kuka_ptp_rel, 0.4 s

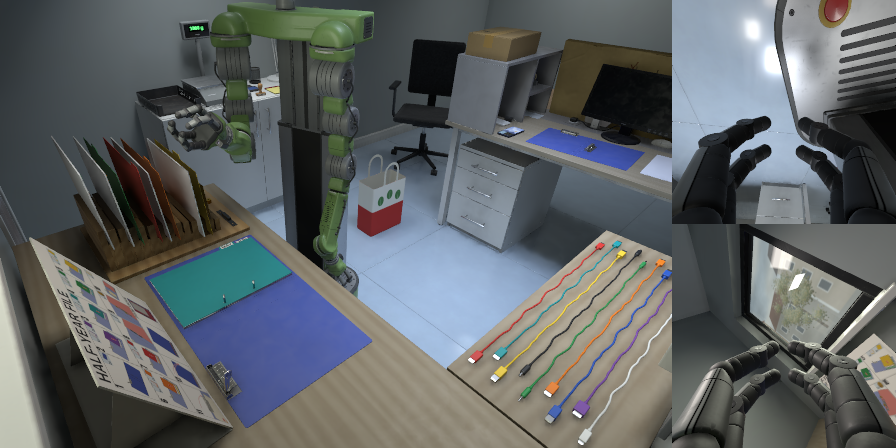R joints -40 -4 51 77 88 29 28, 611 115 1245, 87 19 46, 49 -48 -73, 9, tips 18 -12 147, 18 12 147, -18 12 146, -18 -12 146. L joints 2 -24 9 45 156 58 -115, 42 226 404, -33 11 -94, -26 -97 -2, 29, tips 18 23 146, 18 -22 147, -18 -22 147, -18 22 147. Torso joints 662. Base. Camera 1228 860 1576, -73 -41 -55, -49 87 1

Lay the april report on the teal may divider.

R: PTP_REL {A1 10.54, A2 -8.44, A3 18.01, A4 -9.00, A5 14.58, A6 -27.49, A7 -1.04}
R: GRIP(7.2)
R: SET_thumb({thumb_x 0.0, thumb_y 2.5, thumb_z 0.6})
R: SET_index({index_x 0.0, index_y -1.1, index_z 0.7})
R: SET_middle({middle_x 0.0, middle_y -1.3, middle_z -0.1})
R: SET_ring({ring_x 0.0, ring_y 1.3, ring_z 0.9})
L: PTP_REL {A1 -0.15, A2 -0.04, A3 0.00, A4 0.04, A5 0.05, A6 0.00, A7 0.11}
L: GRIP(29.4)
